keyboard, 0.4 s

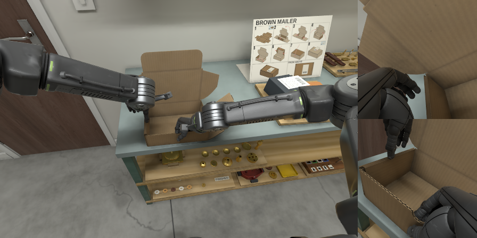R -2 503 348, -32 92 -21, -33 10 94, 0, tips 13 34 104, 17 44 105, 3 43 104, -10 41 101, -23 42 92. L -133 452 418, 0 100 0, 50 0 -86, 53, tips 12 -7 104, 18 -73 105, 4 -72 105, -11 -72 102, -23 -75 92. Base. Head -8 49. Camera 543, 0 75 66, 100 0 0

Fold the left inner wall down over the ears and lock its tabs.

L> d1 f9
